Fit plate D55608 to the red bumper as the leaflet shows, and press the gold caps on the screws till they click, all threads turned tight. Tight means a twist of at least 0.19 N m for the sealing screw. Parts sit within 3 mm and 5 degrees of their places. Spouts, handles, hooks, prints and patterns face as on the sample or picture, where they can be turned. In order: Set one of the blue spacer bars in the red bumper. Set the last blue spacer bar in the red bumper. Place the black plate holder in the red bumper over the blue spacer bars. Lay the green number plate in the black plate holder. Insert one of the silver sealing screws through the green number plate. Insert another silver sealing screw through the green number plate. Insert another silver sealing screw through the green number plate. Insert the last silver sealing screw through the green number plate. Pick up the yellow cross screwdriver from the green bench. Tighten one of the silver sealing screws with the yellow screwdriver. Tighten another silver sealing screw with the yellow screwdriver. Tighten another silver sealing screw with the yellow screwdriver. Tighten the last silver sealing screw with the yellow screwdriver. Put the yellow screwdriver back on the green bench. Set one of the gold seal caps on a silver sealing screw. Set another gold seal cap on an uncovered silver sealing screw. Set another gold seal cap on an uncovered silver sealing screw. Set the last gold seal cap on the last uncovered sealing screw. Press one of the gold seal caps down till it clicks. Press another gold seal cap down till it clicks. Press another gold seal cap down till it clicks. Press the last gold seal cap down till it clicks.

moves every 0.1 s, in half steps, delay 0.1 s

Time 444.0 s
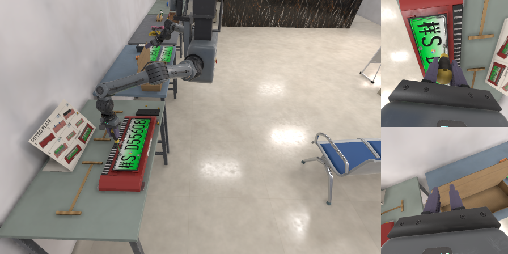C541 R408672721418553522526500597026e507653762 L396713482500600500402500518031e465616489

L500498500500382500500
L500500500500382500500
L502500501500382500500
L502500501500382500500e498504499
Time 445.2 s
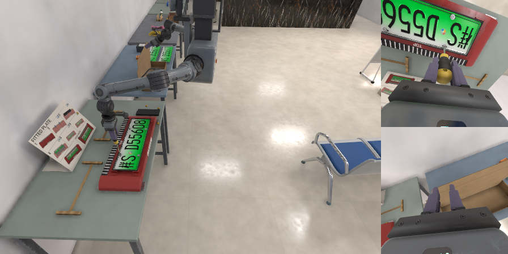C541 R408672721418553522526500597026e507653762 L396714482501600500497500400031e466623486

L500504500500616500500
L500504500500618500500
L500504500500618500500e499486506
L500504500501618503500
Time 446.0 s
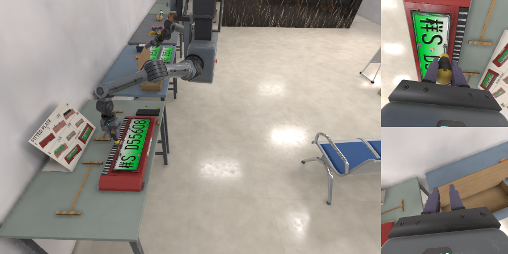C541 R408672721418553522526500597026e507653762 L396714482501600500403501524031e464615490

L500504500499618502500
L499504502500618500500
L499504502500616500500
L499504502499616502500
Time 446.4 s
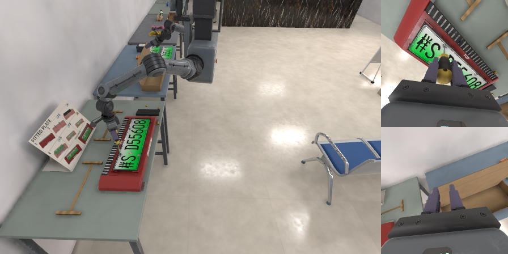C541 R408672721418553522526500597026e507653762 L395714482501600500458500591031e462609495

L502504501501618503500
L500504500500618500500
L499504502500618500500
L501504503499618502500
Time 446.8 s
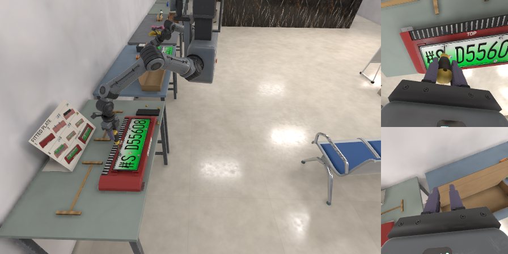C541 R408672721418553522526500597026e507653762 L395714482501600500544499590031e459603501

L501504503499618502500e487484525
L502504501500618500500e493496510
L502504501500608500500e498502499
L502504501500568500500
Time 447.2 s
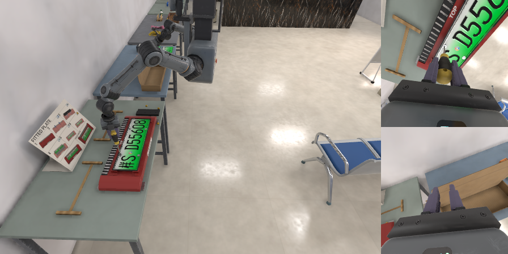C541 R408672721418553522526500597026e507653762 L395714483501600500598499522031e457599506

hold
L500504500
L500504500500500500500
hold
L502502501
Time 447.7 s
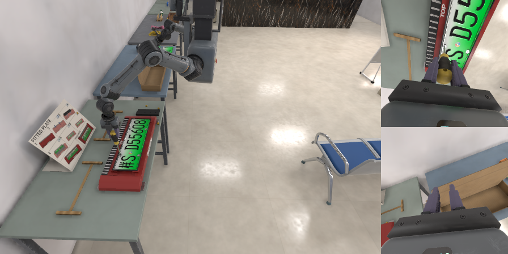C541 R408672721418553522526500597026e507653762 L395714483501600500600499502031e456599506

L502496501
L500490500500492500500e509500491
L498490499500452500500e517516471
L498496499500406500500e519526462
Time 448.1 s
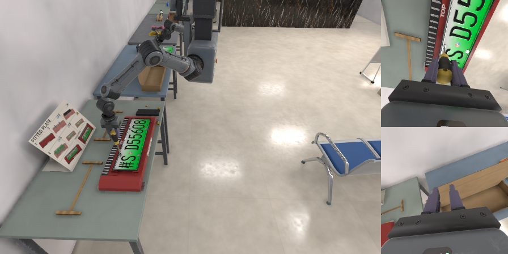C541 R408672721418553522526500597026e507653762 L396713483500600500600500504031e458599505

L500500500500386500500
L498500499498384499500
L498500499498384499500
L500500500500382500500
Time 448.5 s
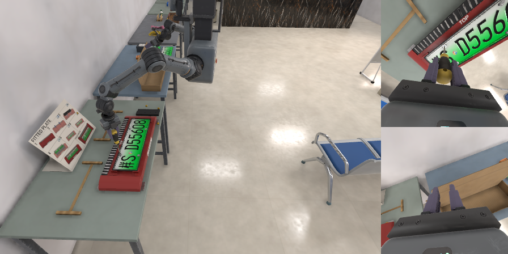C541 R409672721418553522526500597026e507653762 L395713482501600500567500574031e461605498

L501500498500382500500
L501500498498384499500
L500500500498384499500
L500500500500382500500
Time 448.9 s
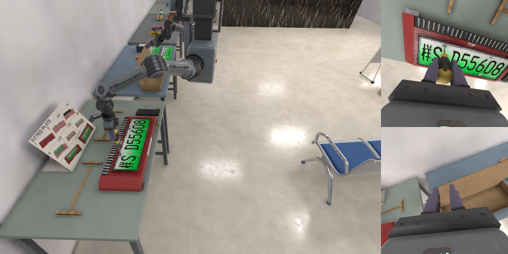C541 R408672721418553522526500597026e507653762 L396713482501600500485500599031e463611493

L501500498500382500500
L500500500500384500500
L500500500498384499500
L502500501498382499500
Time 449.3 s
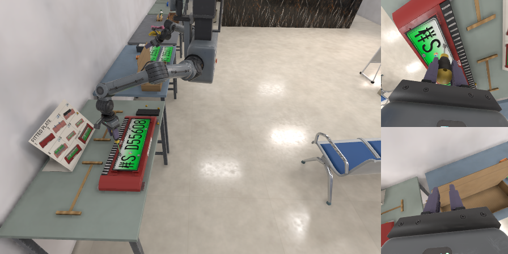C541 R408672721418553522526500597026e507653762 L396713482500600500413500550031e465616489

L500498500500382500500
L500500500500384500500
L502500501500384500500
L502500501500382500500e501502498
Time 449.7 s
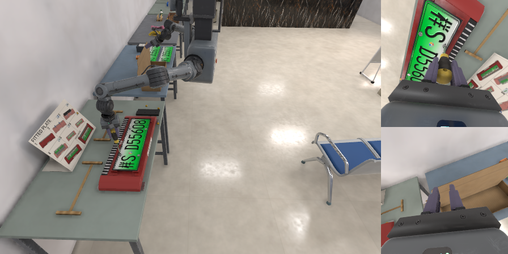C541 R408672721418553522526500597026e507653762 L396713482500600500407500464031e466621487

L500500500500382500500
L499498502500382500500e499496502
L501500503500382500500
L499500502500392500500
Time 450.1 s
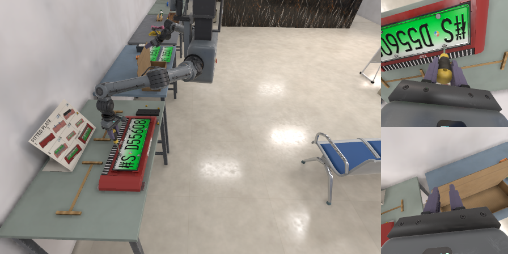C541 R408672721418553522526500597026e507653762 L396713482500600500471500404031e466621486

L500506500500432500500
L501510498500484500500
L500508500500546500500
L498504499500594500500
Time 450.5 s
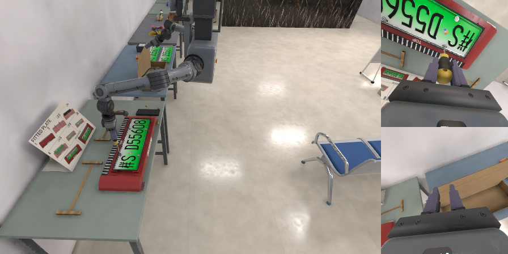C541 R408672721418553522526500597026e507653762 L396714483500600500520500402031e466623486

L498504499500614500500
L500504500500618500500e500488504
L500504500499618502500
L500504500502618501500
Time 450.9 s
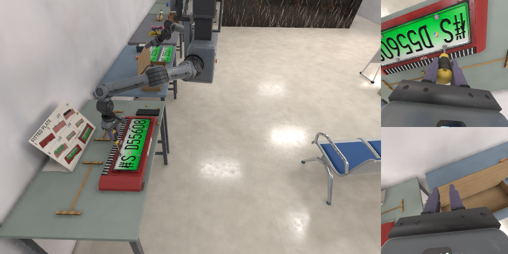C541 R408672721418553522526500597026e507653762 L396714482501600500445501417031e465620488

L500504500502618501500
L500504500499618502500
L500504500499620502500
L500504500500620500500
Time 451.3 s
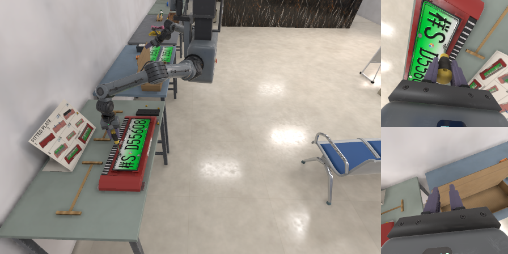C541 R408672721418553522526500597026e507653762 L396714482501600500400501490031e464615490

L500504500500618500500
L499504502500616500500
L499504502500618500500
L500504500502618501500
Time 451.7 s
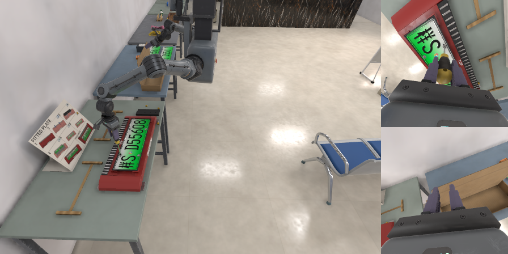C541 R408672721418553522526500597026e507653762 L395714482501600500430501572031e462609495

L502504501501618503500
L501504503499618502500
L499504502500618500500
L499504502500618500500
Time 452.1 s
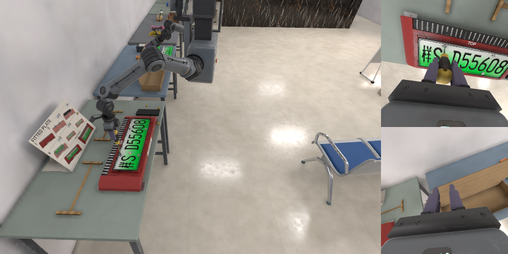C541 R409672721418553522526500597026e507653762 L395714482500600500512500599031e459603500

L501504503500618500500e488486523
L502504501499618502500e493492514
L502504501502618501500e497496505
L502504501500610500500
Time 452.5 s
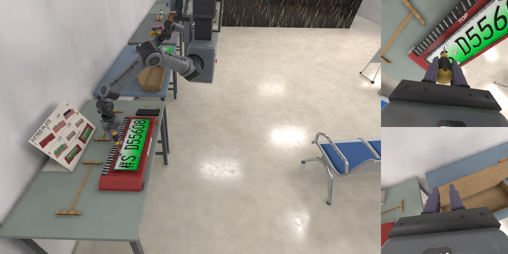C541 R408672721418553522526500597026e507653762 L395714483501600500585499553031e457600506

L502504501500568500500
L500504500500524500500
hold
hold
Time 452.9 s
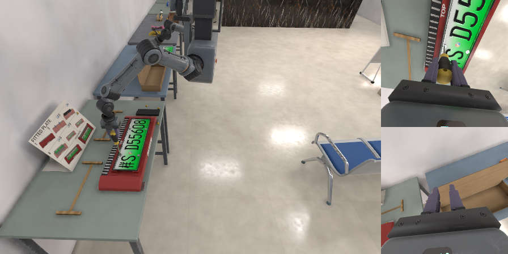C541 R408672721418553522526500597026e507653762 L395714483501600500600499502031e455598508

L502496501499500502500e509500491
L502490501499494502500e515502483
L498490499500452500500e518512473
L496496498500406500500
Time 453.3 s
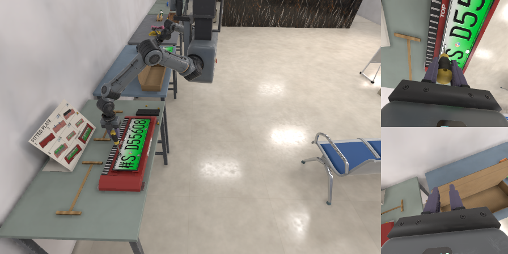C541 R409672721418553522526500597026e507653762 L396714483500600500600500503031e457598506

L500500500500386500500
L500500500500382500500
L498500499498382499500
L498498499498384499500
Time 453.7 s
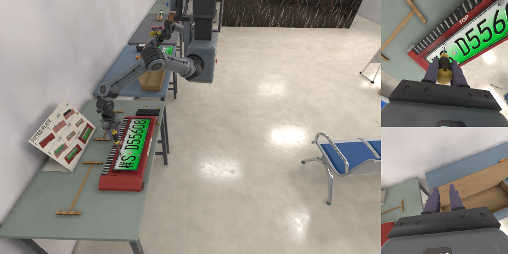C541 R409672721418553522526500597026e507653762 L396713483500600500567500574031e461603499

L501500498500384500500
L501500498500382500500
L501500498500382500500
L500500500500384500500
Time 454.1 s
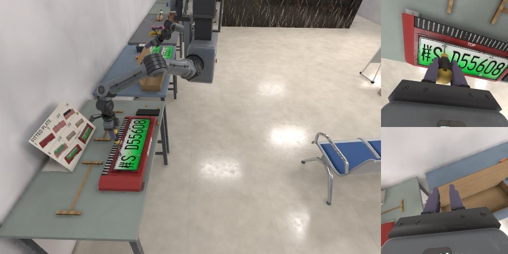C541 R409672721418553522526500597026e507653762 L396713482500600500484500599031e463609494

L502500501498384499500
L500500500498382499500
L500500500500382500500
L500500500500384500500
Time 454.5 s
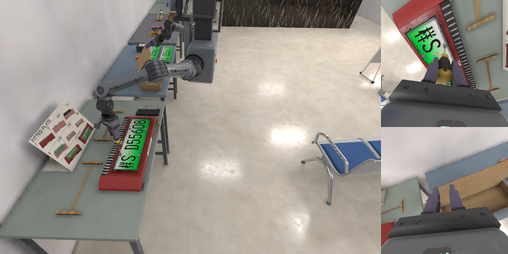C541 R408672721418553522526500597026e507653762 L396713482500600500413500550031e465615490

L500500500500384500500
L500498500500382500500
L502500501500382500500
L502500501500382500500
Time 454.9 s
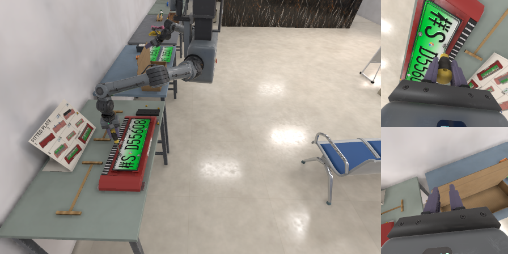C541 R408672721418553522526500597026e507653762 L396713482500600500407500464031e466620487

L500500500500384500500e498504499
L499500502501384498500e496498503
L499498502500382500500e499496502
L500500500500390500500
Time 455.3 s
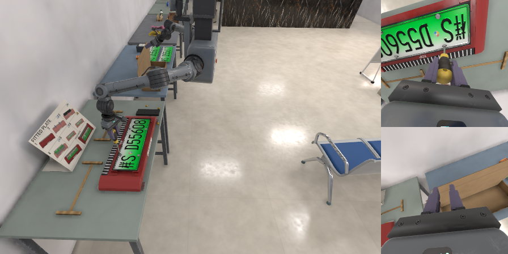C541 R408672721418553522526500597026e507653762 L396713482500600500470500405031e466621486

L500506500500432500500e500500500
L502512501500484500500
L499508502500544500500
L498504499500592500500
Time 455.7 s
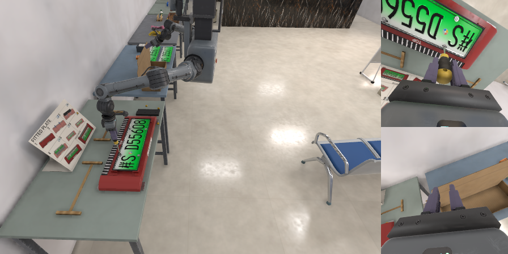C541 R408672721418553522526500597026e507653762 L396714483500600500520500402031e466621486

L500504500500612500500
L500506500499614502500
L500506500501614503500
L501508498502616501500
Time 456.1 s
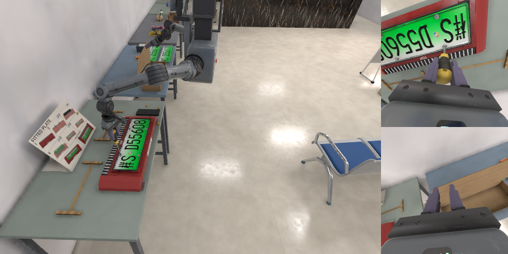C541 R408672721418553522526500597026e507653762 L396714482501600500446500416031e465617489

L500508500499616502500e496486509
L500508500499616502500e497486510
L500508500499616502500
L500508500501616503500
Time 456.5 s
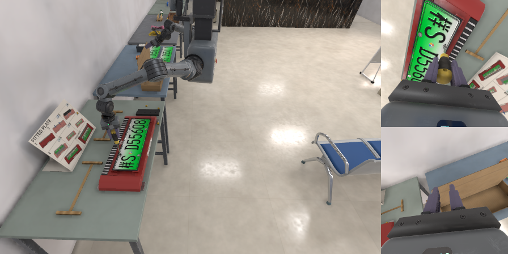C541 R408672721418553522526500597026e507653762 L396714482501600500401501487031e463613492

L500508500499614502500
L499508502499614502500
L499508502499616502500
L501508503499610502500
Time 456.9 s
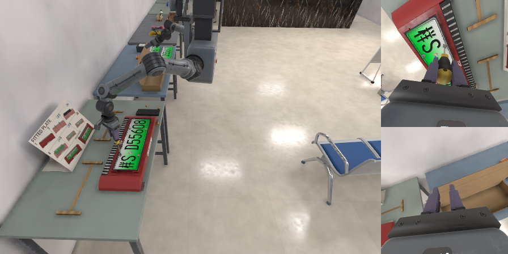C541 R408672721418553522526500597026e507653762 L395714482501600500426501567031e461607496

L502508501499570502500
L502500501500492500500
hold
hold
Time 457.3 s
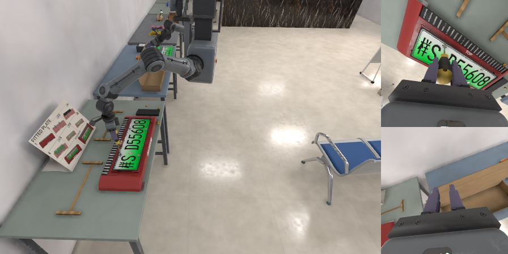C541 R408672721418553522526500597026e507653762 L395714482501600500459500591031e460605499

hold
hold
L500504500500522500500
L502508501502544501500
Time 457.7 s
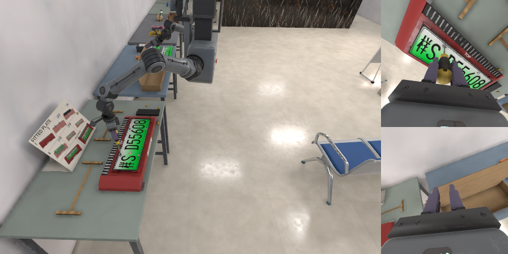C541 R408672721418553522526500597026e507653762 L395714482501600500457500590031e460605499

L502508501502546501500
L502508501500540500500
L501508503500528500500
hold
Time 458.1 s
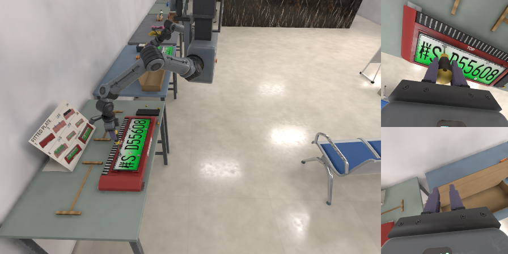C541 R408672721418553522526500597026e507653762 L395714482501600500484500599031e459603501

hold
L504506502
L504500502
L502486501
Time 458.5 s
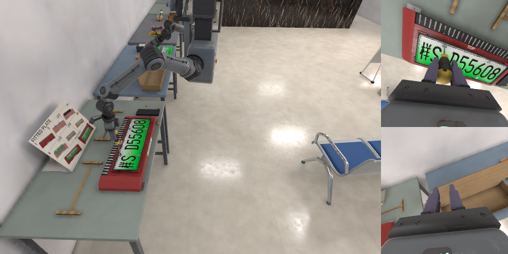C541 R408672721418553522526500597026e507653762 L396714482500600500486500599031e459603501

L499470502
L497450501
L494432499
L499454497
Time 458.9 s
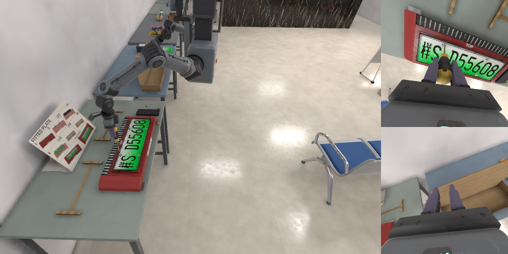C541 R408671721418553522526500597026e507653762 L395708482500600500488500599031e461600502

L502470501
L500484500
L498494499
hold
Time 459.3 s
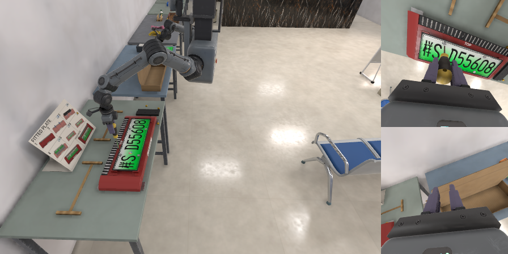C541 R408672721418553522526500597026e507653762 L396702482501600501488499599031e463596503

hold
hold
B501500501
B508504510
B521511526
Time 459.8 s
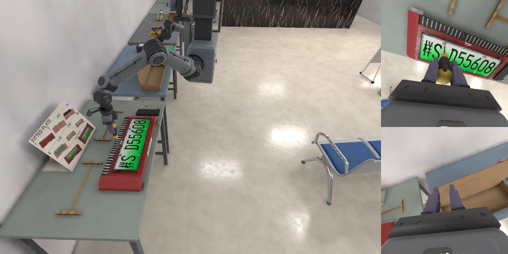C541 R408672721418553522526500597026e507653762 L396702482501600501488499599031e463596503

B534518542
B543523554
B547526558
B545525556
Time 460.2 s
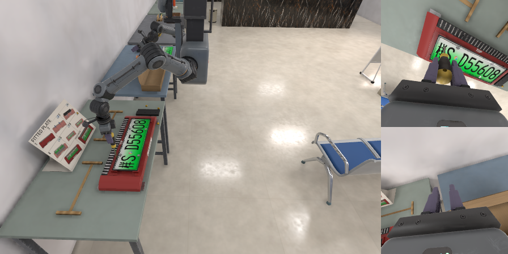C541 R378672697416553510512500599026e476653754 L399702459500600501474499597031e462596492

B537520546
B525513532
B510505514
hold
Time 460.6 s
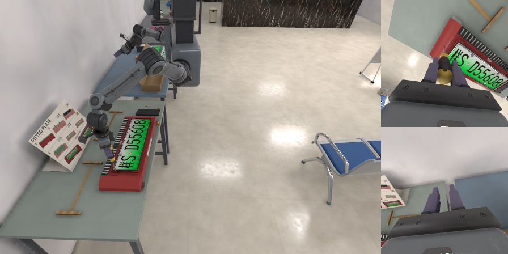C541 R353672672415553500500500600026e439653738 L404702438500600501462499593031e463596477

hold
hold
hold
hold
